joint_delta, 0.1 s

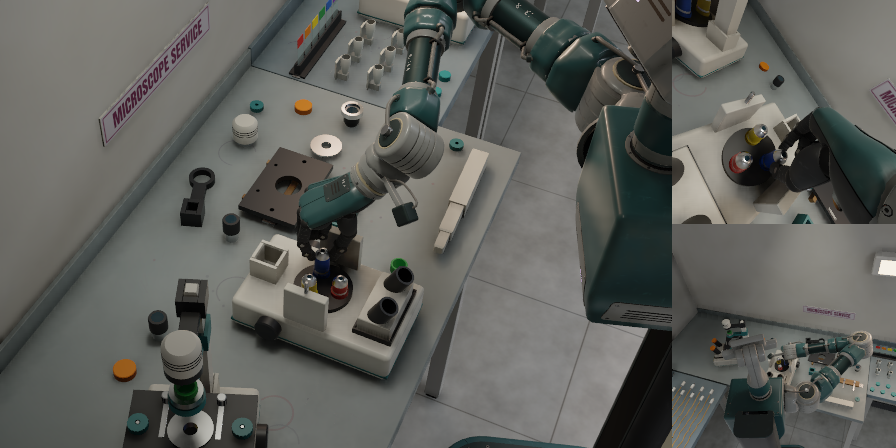R joints 97 50 -110 136 42 -70 86, 441 -70 111, 3 1 -100, 98 21 3, 7, tips 16 32 124, 15 62 125, 6 44 70, -10 41 62, -21 41 56. Torso joints 640. Base. Camera 385 862 1186, 3 -68 -73, -99 -9 5

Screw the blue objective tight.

R500499500500500500501505t501496499i500505500m500500500r500500500l500500500 B500500500
